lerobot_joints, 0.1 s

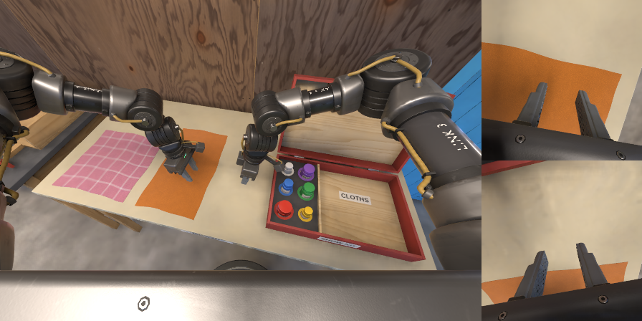R joints 92 9 -109 105 -62 -6 106, 458 -18 128, 4 17 -98, -98 20 -1, 40. L joints 98 29 -122 108 -51 3 61, 477 182 113, -5 -18 -98, -96 27 0, 40. Torso joints 794. Base. Head 0 54. Camera 123 0 681, 59 0 -81, 0 -100 0
{"right_j1.pos": 92.1, "right_j2.pos": 8.5, "right_j3.pos": -108.8, "right_j4.pos": 105.0, "right_j5.pos": -62.1, "right_j6.pos": -6.0, "right_j7.pos": 106.2, "right_grip.pos": 36, "left_j1.pos": 97.6, "left_j2.pos": 29.5, "left_j3.pos": -122.2, "left_j4.pos": 107.8, "left_j5.pos": -51.3, "left_j6.pos": 3.4, "left_j7.pos": 60.5, "left_grip.pos": 36, "t1.pos": 794.5, "forward.pos": 0.0, "left.pos": 0.0, "turn_left.pos": 0.0, "pan.pos": 0.0, "tilt.pos": 54.0}

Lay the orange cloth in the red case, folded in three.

{"right_j1.pos": 90.5, "right_j2.pos": 2.6, "right_j3.pos": -108.0, "right_j4.pos": 98.3, "right_j5.pos": -61.2, "right_j6.pos": -5.7, "right_j7.pos": 107.2, "right_grip.pos": 36, "left_j1.pos": 99.2, "left_j2.pos": 33.7, "left_j3.pos": -125.9, "left_j4.pos": 104.1, "left_j5.pos": -51.4, "left_j6.pos": 5.8, "left_j7.pos": 52.6, "left_grip.pos": 36, "t1.pos": 794.4, "forward.pos": 0.0, "left.pos": 0.0, "turn_left.pos": 0.0, "pan.pos": 0.0, "tilt.pos": 54.0}
